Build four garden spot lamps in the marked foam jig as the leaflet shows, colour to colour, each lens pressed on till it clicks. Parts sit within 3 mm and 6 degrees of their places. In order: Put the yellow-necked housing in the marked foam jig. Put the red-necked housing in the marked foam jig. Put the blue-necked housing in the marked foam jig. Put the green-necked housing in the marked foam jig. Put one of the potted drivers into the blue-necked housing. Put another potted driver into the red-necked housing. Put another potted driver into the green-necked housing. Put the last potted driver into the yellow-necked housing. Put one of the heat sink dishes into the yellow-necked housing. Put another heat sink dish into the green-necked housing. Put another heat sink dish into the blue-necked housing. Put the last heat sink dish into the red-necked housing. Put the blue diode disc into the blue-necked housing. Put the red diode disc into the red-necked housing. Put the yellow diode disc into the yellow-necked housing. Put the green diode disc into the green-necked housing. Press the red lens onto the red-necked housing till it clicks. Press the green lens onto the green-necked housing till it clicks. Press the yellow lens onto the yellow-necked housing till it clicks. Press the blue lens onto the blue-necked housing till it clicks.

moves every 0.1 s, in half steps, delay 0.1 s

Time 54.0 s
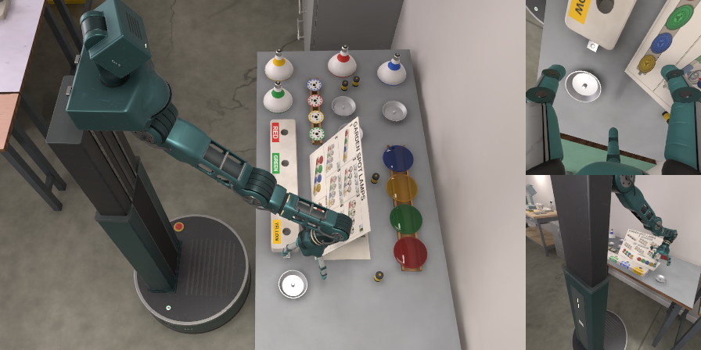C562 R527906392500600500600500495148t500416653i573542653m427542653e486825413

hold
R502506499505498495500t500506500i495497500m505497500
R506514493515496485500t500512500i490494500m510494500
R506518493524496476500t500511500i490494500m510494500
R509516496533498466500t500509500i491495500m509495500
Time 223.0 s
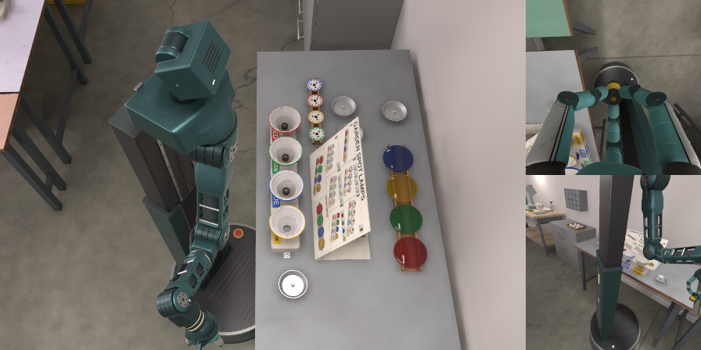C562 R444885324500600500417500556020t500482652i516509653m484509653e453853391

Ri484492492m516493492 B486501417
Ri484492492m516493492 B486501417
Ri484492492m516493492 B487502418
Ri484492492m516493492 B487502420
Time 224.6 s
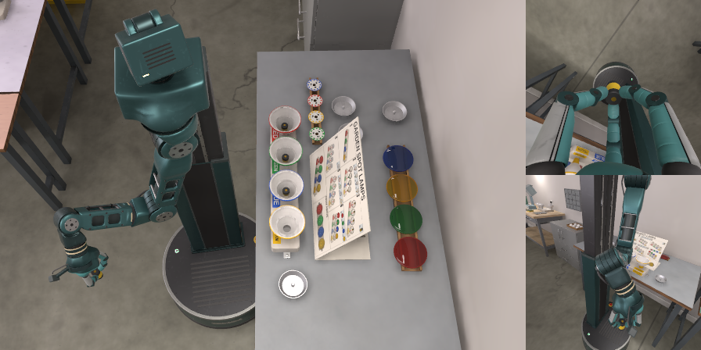C562 R358885375500600500485500599020t500482652i516509653m484509653e412853414

Ri484493492m516493492 B497501480
R501498498i484493492m516493492 B498501487
Ri484493492m516493492 B499501493
R501500498i484493492m516493492 B497501498
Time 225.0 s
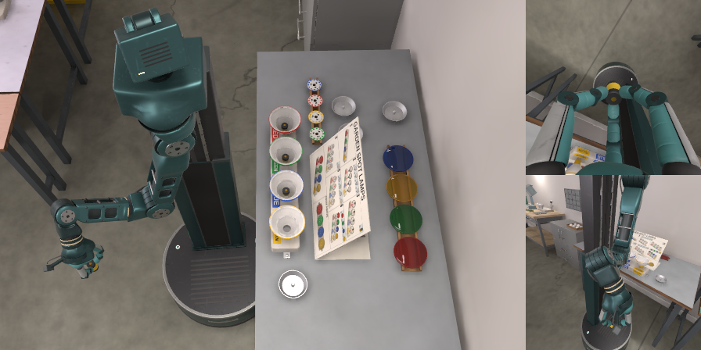C562 R355885380500600500490500600020t500482652i516509653m484509653e410853417

Ri484493492m516493492 B490501500
Ri484493492m516493492 B481501501
Ri484493492m516493492 B472501504
Ri484493492m516493492 B464500507
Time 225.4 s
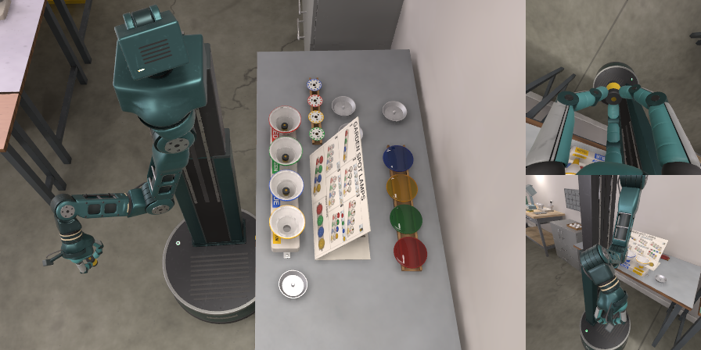C562 R353885386500600501492499600020t500482652i516509653m484509653e410853422

Ri484493492m516493492 B456500508
Ri484493492m516493492 B449500507
Ri484493492m516493492 B443500507
Ri484493492m516493492 B439499507
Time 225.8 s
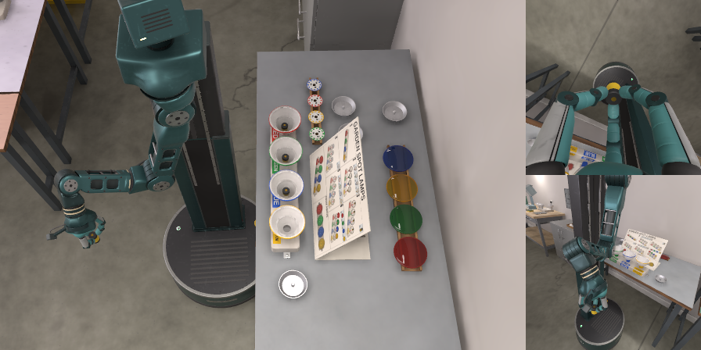C562 R352885406500600500492500600020t500482652i516509653m484509653e409853440

Ri484493492m516493492 B435499506
Ri484493492m516493492 B433499505
Ri484493492m516493492 B432499504
Ri484493492m516493492 B431499503
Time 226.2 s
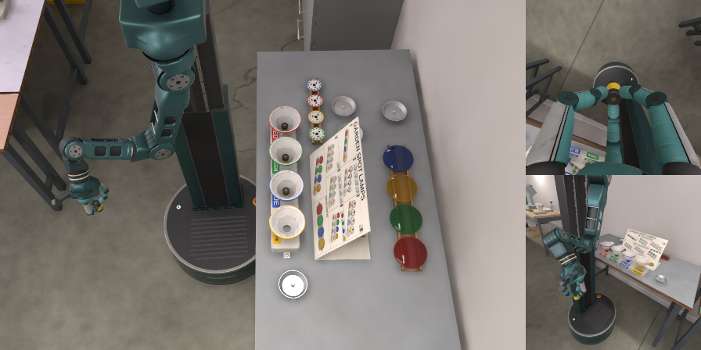C562 R351885435500600500491500600020t500482652i516509653m484509653e407853468

Ri484493492m516493492 B432498502
Ri484493492m516493492 B435498502
Ri484493492m516493492 B439499500
Ri484493492m516493492 B443499498
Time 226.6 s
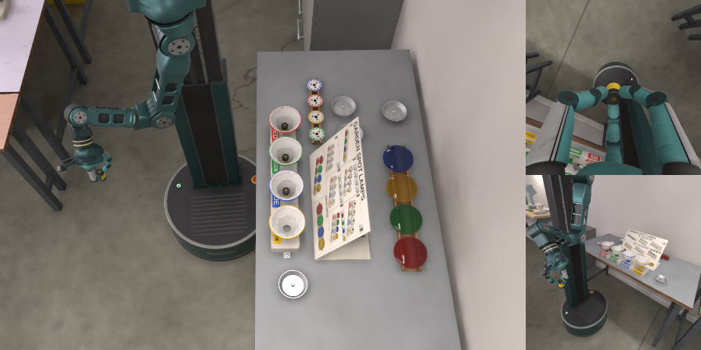C562 R350885464500600500490500600020t500482652i516509653m484509653e406853498

Ri484493492m516494492 B448499499
Ri484493492m516494492 B455499499
Ri484493492m516494492 B463499498
Ri484493492m516494492 B471499498
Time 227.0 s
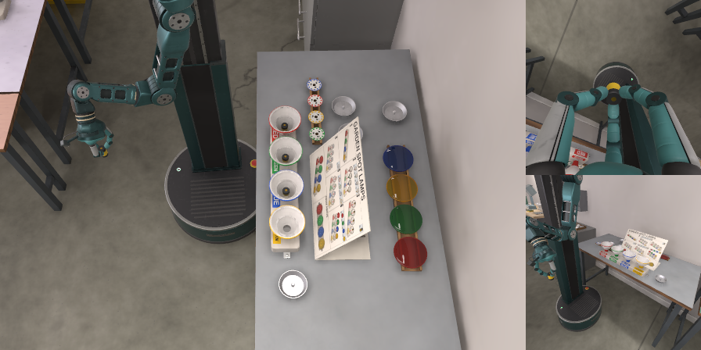C562 R348885486500600500490500600020t500482652i516509653m484509653e404853521

Ri483493492m516494492 B480499498
Ri483493492m516494492 B489499498
Ri483493492m517494492 B496499499
Ri483493492m517494492 B502499505
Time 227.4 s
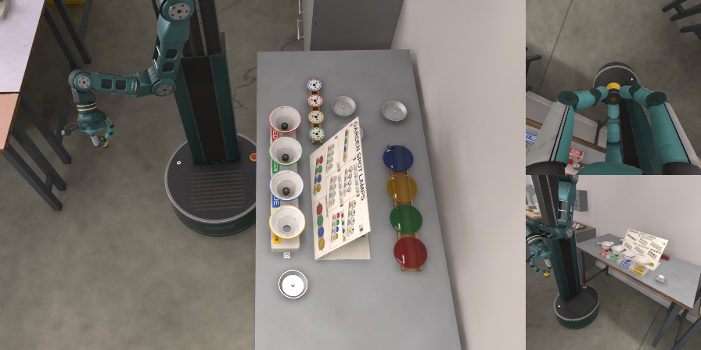C562 R348885494500600500491500600020t500482652i516509653m484509653e404853531

Ri483493492m517494492 B505499513
Ri483493492m517494492 B507499524
Ri483493492m517494492 B510499532
R503500499i483493492m517494492 B512500539
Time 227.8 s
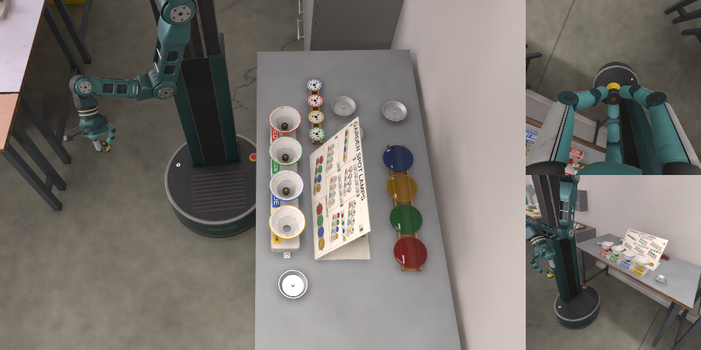C562 R351885488500600500486500599020t500482652i516509653m484509653e405853528

Ri483493492m517494492 B514500546
R502500496i483493492m517494492 B517500552
Ri483493492m517494492 B519500558
Ri483493492m517494492 B521500566
